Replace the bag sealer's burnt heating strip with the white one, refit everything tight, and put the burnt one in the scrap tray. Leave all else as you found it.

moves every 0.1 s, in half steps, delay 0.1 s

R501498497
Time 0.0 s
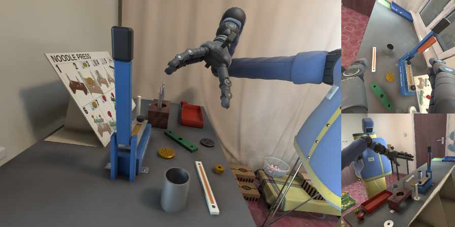C521 R525524370461557428411457514152t500408677i515590678m485590678e584521523

R502498499
R502498505 B499502502
R502498514500502500500 B498504504
R503498521 B498506506
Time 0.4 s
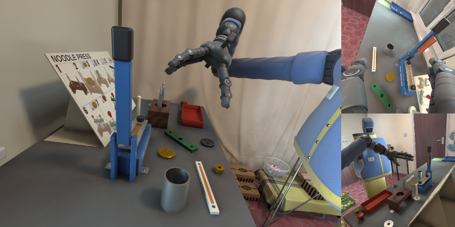C521 R525524370461557428411457514152t500408677i515590678m485590678e585522523

R504498529500504500500 B497508508
R505498537500504500500 B496510509
R506498541500504500500 B496512510
R506498545502504499500 B495513512
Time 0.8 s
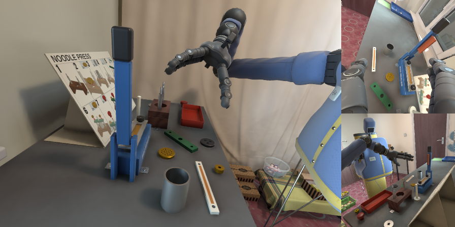C521 R525523370460557428411457515152t500408677i515590678m485590678e587522523

R505500550502506499500 B494513513
R508498553500506500500 B494514513
R509498557500506500500 B494515514
R506498555500506500500 B494515514
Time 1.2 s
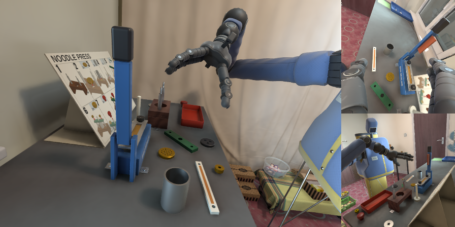C521 R525523370460557428411457515152t500408677i515590678m485590678e592523521

R506498553500506500500 B494515514
R508498552 B495515514
R506498551502504499500 B495514513
R505500547502506499500 B495513512
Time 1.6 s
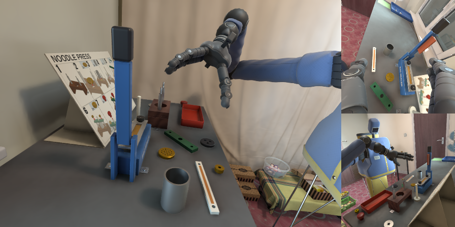C521 R525524370461557428411457514152t500408677i515590678m485590678e599523518

R507498542e562496531 B495511511
R506498534500504500500 B496510509
R504496528 B497508508
R502498522500502500500 B498507506
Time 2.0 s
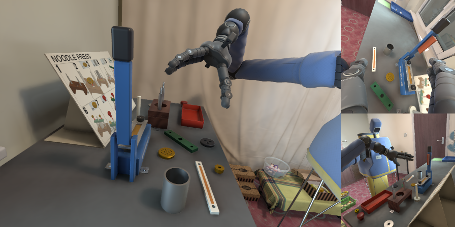C521 R525524370461557428411457515152t500408677i515590678m485590678e603522517

R502498514 B498505504
R502500506
R502498499
R502498499
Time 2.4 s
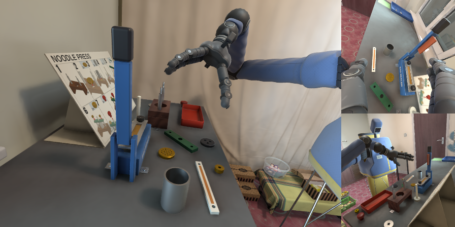C521 R525524370461557428411457514152t500408677i515590678m485590678e605522516

hold
hold
hold
R501498498
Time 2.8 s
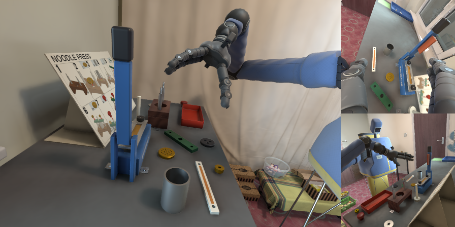C521 R525524370461557428411457514152t500408677i515590678m485590678e605522516

hold
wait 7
R498498499505496505500t500508500i500492500m500492500
R494498500511490511500t500512500i500488500m500488500
R489498499519484516500t500511500i500489500m500489500
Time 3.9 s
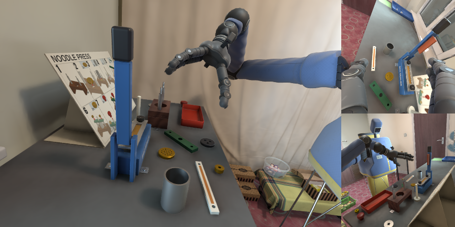C521 R524524370461559429412453510145t500416677i515583679m485583679e603521516

R487498499524478518500t500509499i500490499m500490499
R485496500524476520500t500507499i500489499m500489499
R486498502524476520500t500506500i500489500m500489500
R486500502526476518500t500506500i500488500m500488500
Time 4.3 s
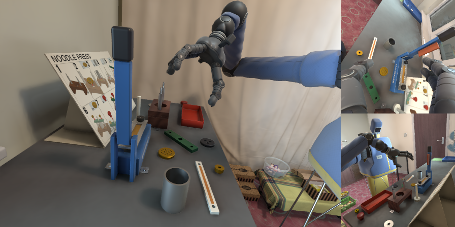C521 R522524371463564432419442489123t500425676i515570678m485570678e598518514

R486500502526476518500t500507500i500488500m500488500
R487498499524476518500t500508500i500488500m500488500e482464495
R487498499524474518500t500508500i500488500m500488500e489444499
R486500502523474516500t500509500i500488499m500488499e489440499
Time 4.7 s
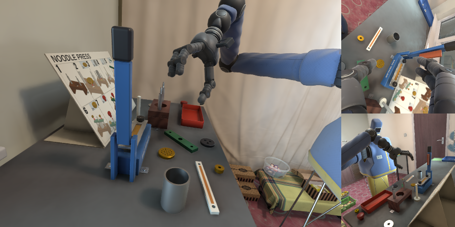C521 R518525372467571439433436462098t500434677i515555678m485555678e591508511

R485500500523474516500t500509500i500488494m500488494e494434500
R486502502523472514500t500509500i500488489m500488489e491446496
R488500501523472514500t500510500i500487484m500487484e490446492
R488502501521472515500t500510500i500489488m500489488e493448491
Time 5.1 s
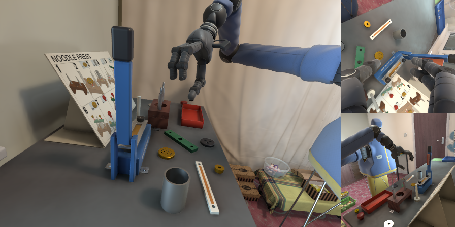C521 R515526373470578444451438439070t500445677i515538667m485538667e588495509

R486498502521472515500t500512493i500491493m500491493e489456491
R485502500523470514500t500512487i500497498m500497498e482462486
R485504500522470513500t500512483i500497499m500497499e489448489
R485504500520470513500t500511488e490452486
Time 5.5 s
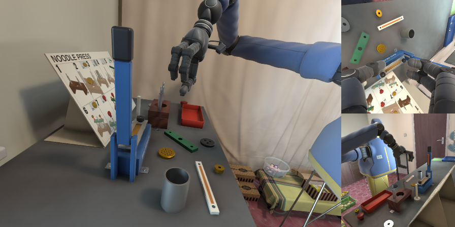C521 R512527373473583451473444421046t500462665i515530660m485530660e584484506

R488502501520470513500t500508496i500498499m500498499e492448486
R486502502520468511500t500503504i500493498m500493498e491444482
R486502502520468511500t500497502i500499500m500499500e486456479
R485504500520468511500t500499498i500501501m500501501e484462480
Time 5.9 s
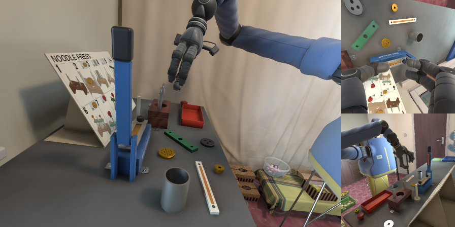C521 R509528374477587457497455411036t500467662i515526659m485526659e581473502

R485504500519468509500t500502496i500503501m500503501e490446478
R487504499519468509500e490448478
R488504501519466509500e485462477
R485506500519466507500e489450476
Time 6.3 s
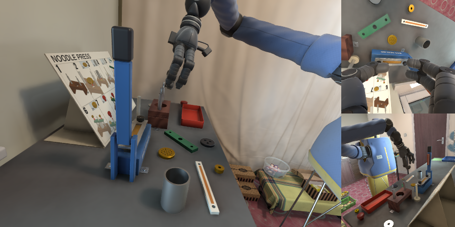C521 R506529375480591463519467408037t500469659i515529660m485529660e579465498

R484506502518466505500e491446474
R487504499516466506500e486460473
R487506499516466506500e482472474
R485506500516466506500e487456468
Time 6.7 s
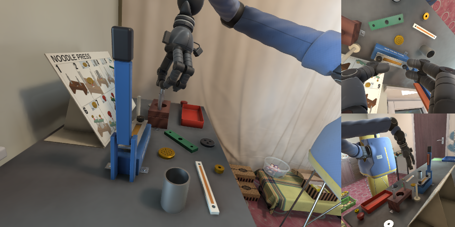C521 R502532376485594471547481414037t500469658i515529660m485529660e575453491

R486506502516466506500e490448465
R485504500516464504500e485462467
R488506501516464504500e478478467
R485508500515464502500e476480467
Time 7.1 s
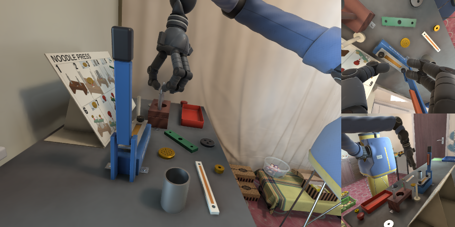C521 R499533376488597477566490426037t500469658i515529660m485529660e573445485

R486508502515464502500e485462461
R485508500515464502500e489446453
R487508499515464500500e488456456
R485508500515464500500
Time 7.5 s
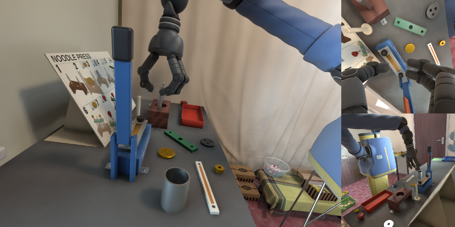C521 R496536377493599486586499448037t500469658i515529660m485529660e569435474

R486510502512464499500
R486510502512464499500
R485510500512464499500
R487510499512464497500e480472451
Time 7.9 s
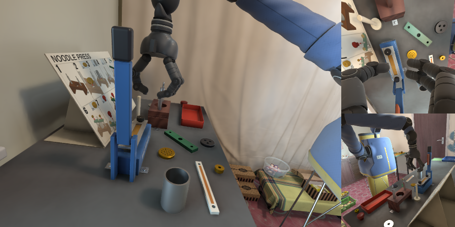C521 R493538378496600492595501470037t500469658i515529660m485529660e565432468

R485510500512464497500e488454441
R480516501510472497500e486466448
R472524506506482498500e480494464
R469530509504492499500e476514482
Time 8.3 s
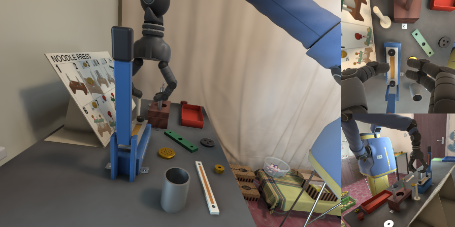C521 R488543379500600499600500494037t500469658i515529660m485529660e561425455

R471528508
R484516502501500502500
hold
hold
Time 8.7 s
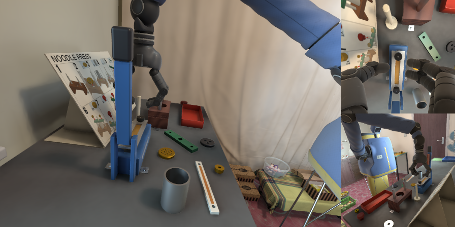C521 R484547381500600500600500495037t500469658i515529660m485529660e558428454

hold
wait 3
R501496498
hold
hold
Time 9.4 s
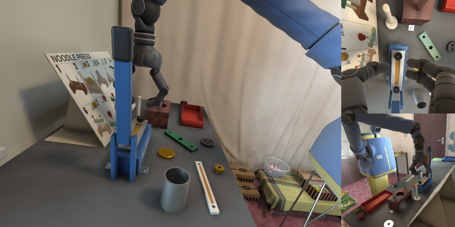C521 R484547380500600500600500495037t500469658i515529660m485529660e558428454

hold
R504508507501500496500
R507522517499498490500
R510534528498498486500
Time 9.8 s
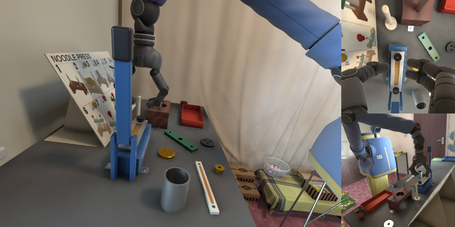C521 R485549382503600500600497496037t500469658i515529660m485529660e557429455

R511538532500500485500
R509536525501500489500
R508530512500500492500
R505522505
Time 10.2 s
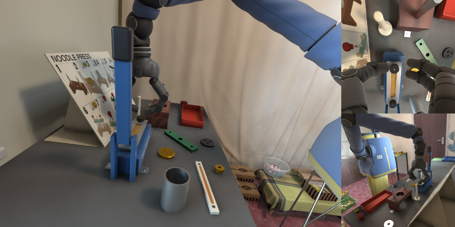C521 R486557388511599499599489496037t500469658i515529660m485529660e555433456

R502518501
R501510498
R501502498
R501498498
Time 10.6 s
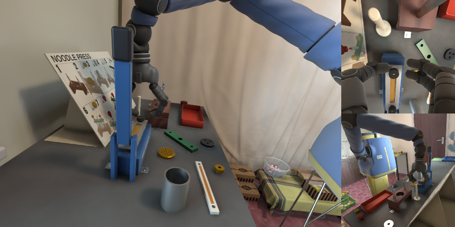C521 R487560388512599499599488496037t500469658i515529660m485529660e554436456

hold
R503498497
R508498492
R514496484e498496494
R508496475
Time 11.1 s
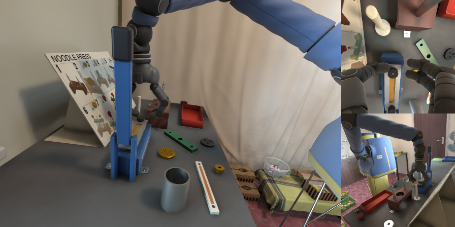C521 R488560387512599499599488496038t500469659i515529660m485529660e554435456

R500496469
R498498461t500502499
R506500461t500505499
R514498469
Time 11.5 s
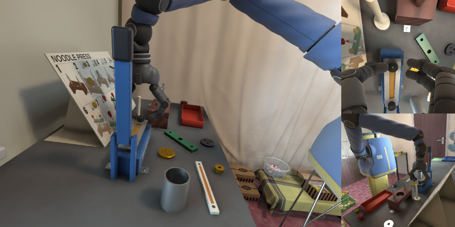C521 R487560381512599499599488495041t500465659i515529660m485529660e552435453

R522498475500498500500t500507499
R529500484t500508498
R532502489t500509497
R526500489t500508497
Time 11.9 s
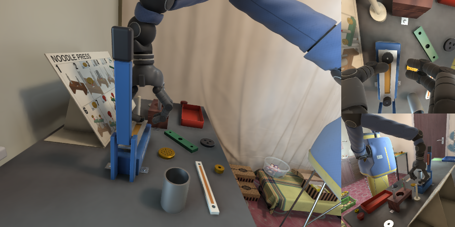C521 R492560377512599500599488497038t500468659i515529660m485529660e552435453

R509498489t500507498
R480496489t500503499
R457498495t500497501
R451498520t500495501e489504484
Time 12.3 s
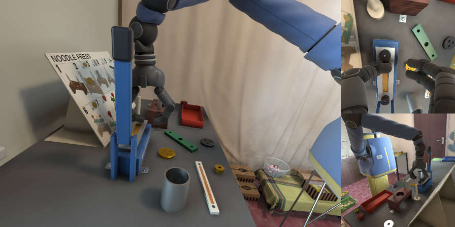C521 R490560376512599499599488496032t500475657i515529660m485529660e551436452

R462498544
R491496557t500498501
R519496553
R528496526
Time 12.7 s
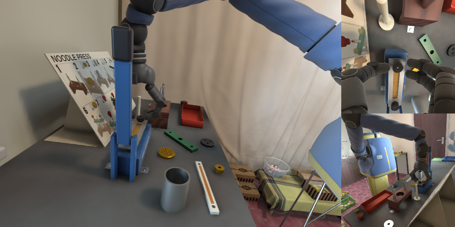C521 R485560385513599499599487496036t500470658i515529660m485529660e552436452

R522498496
R508500477
R498500469
R501500465
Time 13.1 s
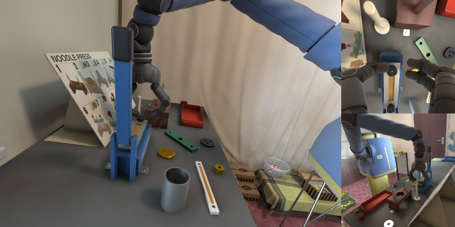C521 R487560385512599499599488495039t500467659i515529660m485529660e553436455

R507498465t500504499
R516498467
R522500473t500506498e495500491
R530500481t500508498
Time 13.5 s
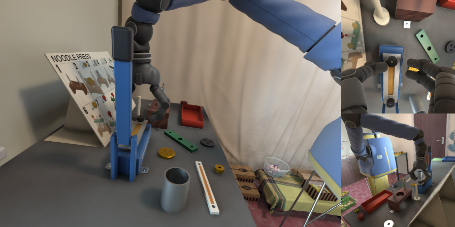C521 R489560378512599499599488496042t500465660i515529660m485529660e552435452

R534500488t500509497
R526500489t500508497
R509500489t500506498
R476498490t500502500
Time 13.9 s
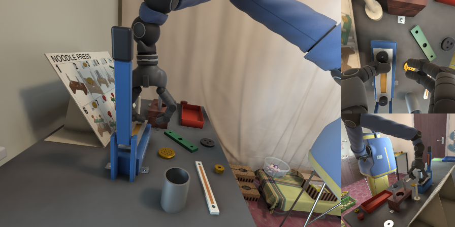C521 R493560376512599499599488496033t500473657i515529660m485529660e552435452

R450498499t500497501
R451498524t500496501
R468498548
R497496563e519498532
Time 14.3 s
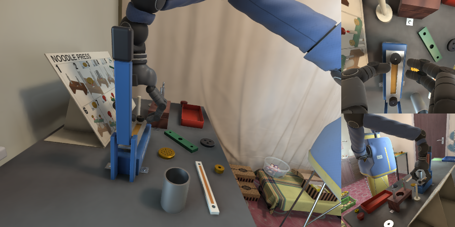C521 R485560380513599499599487496035t500471658i515529660m485529660e550436450

R518496559e527494538
R518496534
R509498510
hold
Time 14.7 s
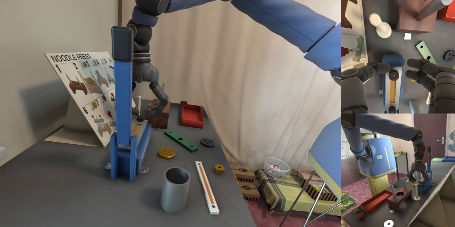C521 R487560390512599499599488496036t500470658i515529660m485529660e555435457

hold
R511496487
R516496475
R508496469
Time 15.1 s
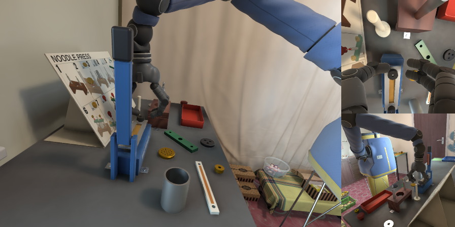C521 R488560388512599499599488496036t500470658i515529660m485529660e555435457

R498498469
R498500463
R504500463t500504499
R514498467t500505499
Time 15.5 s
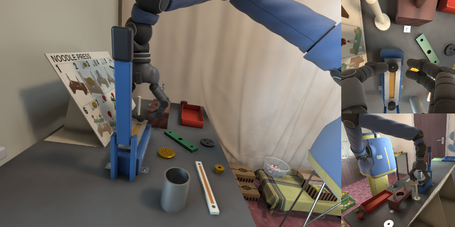C521 R487560382512599499599488496040t500466659i515529660m485529660e552435453

R522498473t500506499
R530500481t500508498
R534500489t500509497
R526498489t500508497
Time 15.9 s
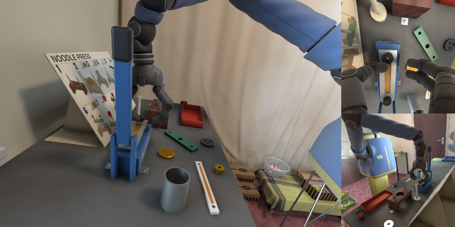C521 R492560377512599500599488497038t500468659i515529660m485529660e552435453

R509498489t500507498
R480498489t500502500e486502481
R456498498t500497501e482502472
R450498522t500496501
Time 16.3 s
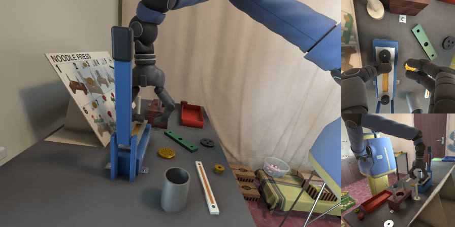C521 R489560376512599499599488496033t500473658i515529660m485529660e551435450

R463498547t500496501
R494496560
R523496552
R530498525
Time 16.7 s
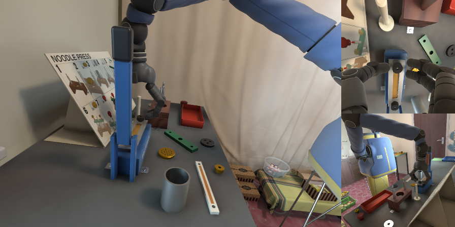C521 R485560386513599499599487496036t500470659i515529660m485529660e552435453

R521498494
R506498476
R495498468
R498498463t500503499
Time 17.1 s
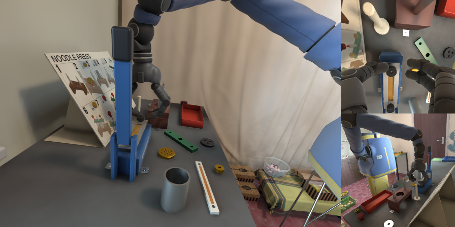C521 R488559386512599499599488495040t500466660i515529660m485529660e554435456

R505498465t500504499
R514498467t500505499e491498484
R521500471t500506498
R530500479t500508497
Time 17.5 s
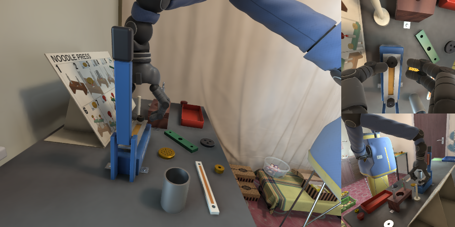C521 R489559379512599499599488496042t500464660i515529660m485529660e552434452

R534500488t500510497
R524498496
Rt500508498
hold
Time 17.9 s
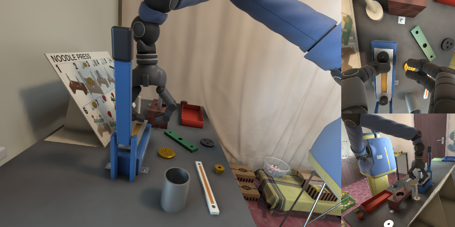C521 R493559377512599499599488497033t500473658i515529660m485529660e553434453

Rt500502499
R504500499t500499500
R505500495
R501498487t500498501
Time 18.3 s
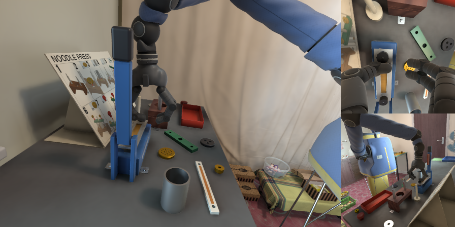C521 R493559377512599499599488496033t500474657i515529660m485529660e553434453

R480498489t500497501
R458498497t500497501
R452498522t500497501
R463498546
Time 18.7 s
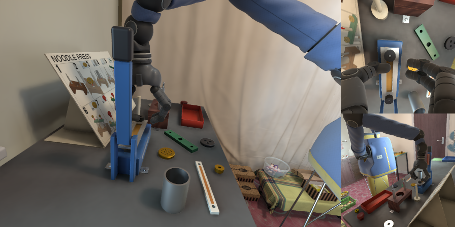C521 R486560378513599499599487496036t500471658i515529660m485529660e550436450

R494496560
R521496552e527494538
R530496525
R521496494
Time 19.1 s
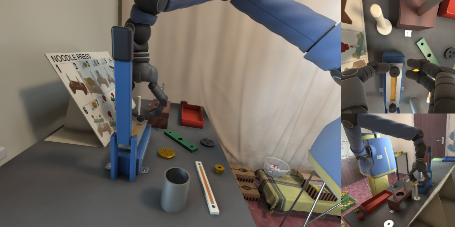C521 R488559388512599499599488496036t500470659i515529660m485529660e555434456

R506498478
R495498468
R498500461
R506502461t500505499
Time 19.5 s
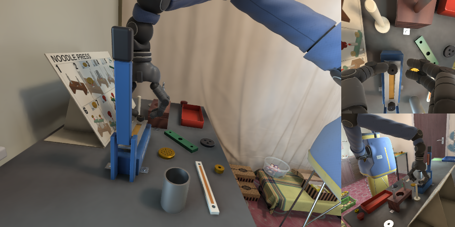C521 R487559383512599499599488495040t500466659i515529660m485529660e553435454

R514500467
R521500471t500507499
R530502481t500508498
R534502489t500509497
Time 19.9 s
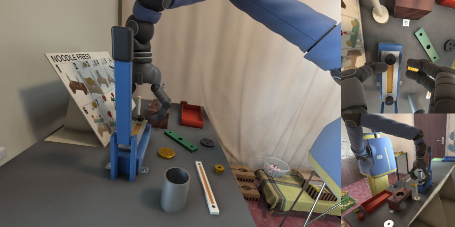C521 R489559378512599499599488496040t500466660i515529660m485529660e552434452

R526500489t500508498
R509500489t500506498
R476498490t500501500
R452498499t500497501e480504472
